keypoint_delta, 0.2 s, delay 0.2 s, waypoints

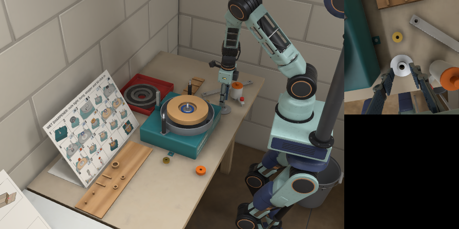R 253 1188 1525, -1 100 0, 37 0 93, 45. Base. Camera 2032, 0 64 76, 100 -1 0

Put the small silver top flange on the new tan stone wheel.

R500501499500500501500500501 B499500500
